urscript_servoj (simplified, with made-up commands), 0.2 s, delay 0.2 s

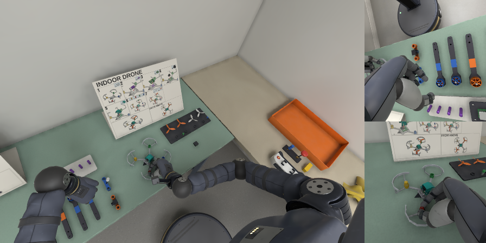R joints 36 8 -68 103 -9 -91 115, 514 68 27, 34 43 -84, 81 -59 3, 0, tips 16 36 124, 16 56 125, 6 45 63, -10 43 56, -22 42 51. L joints 85 55 -87 86 95 -83 -125, 578 329 122, 56 12 -82, 72 42 55, 16, tips 15 -25 124, 15 -69 126, 7 -43 74, -10 -40 66, -21 -39 59. Torso joints 718. Base. Camera 303 214 845, 35 -44 -83, -61 -78 16
right: servoj([0.6299, 0.1426, -1.1918, 1.7957, -0.1631, -1.5906, 1.9993])
right: rq_move(255)
right: set_thumb([0.016, 0.036, 0.124])
right: set_index([0.016, 0.056, 0.125])
right: set_middle([0.006, 0.045, 0.063])
right: set_ring([-0.010, 0.043, 0.056])
right: set_little([-0.022, 0.042, 0.051])
left: servoj([1.4793, 0.9530, -1.5160, 1.5068, 1.6499, -1.4547, -2.1756])
left: rq_move(213)
left: set_thumb([0.015, -0.025, 0.124])
left: set_index([0.015, -0.069, 0.126])
left: set_middle([0.007, -0.043, 0.074])
left: set_ring([-0.010, -0.040, 0.066])
left: set_little([-0.021, -0.039, 0.059])
set_torso([0.718])
set_base([0.000, 0.000, 0.0000])

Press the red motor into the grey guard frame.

right: servoj([0.6243, 0.1428, -1.1943, 1.7842, -0.1679, -1.5784, 2.0036])
right: set_thumb([0.018, 0.059, 0.114])
right: set_index([0.020, 0.034, 0.115])
right: set_ring([-0.010, 0.042, 0.057])
right: set_little([-0.021, 0.041, 0.051])
left: servoj([1.4790, 0.9513, -1.5162, 1.5036, 1.6502, -1.4548, -2.1771])
left: rq_move(215)
left: set_index([0.015, -0.068, 0.126])
left: set_ring([-0.010, -0.041, 0.066])
set_base([0.000, 0.000, 0.0005])
